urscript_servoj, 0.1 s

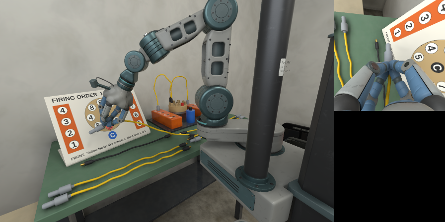R joints -58 -9 -9 131 4 24 100, 323 506 168, 28 50 -82, 82 -57 -7, 0, tips 0 -6 160, 11 0 160, 0 12 159, -14 0 158. Torso joints 577. Base. Camera -284 476 355, 90 -33 -27, -36 -93 -5
servoj([-1.0165, -0.1595, -0.1547, 2.2820, 0.0697, 0.4109, 1.7521])
rq_move(255)
set_thumb([0.000, -0.006, 0.160])
set_index([0.011, 0.000, 0.160])
set_middle([0.000, 0.012, 0.159])
set_ring([-0.014, 0.000, 0.158])
set_torso([0.577])
set_base([0.000, 0.000, 0.0000])

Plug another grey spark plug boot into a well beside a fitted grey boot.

servoj([-1.0840, -0.1461, -0.1687, 2.2204, 0.3895, 0.5949, 1.5867])
set_thumb([0.000, 0.015, 0.146])
set_index([-0.020, 0.000, 0.140])
set_middle([0.000, -0.017, 0.140])
set_ring([0.012, 0.000, 0.142])
set_base([0.000, 0.000, -0.0001])
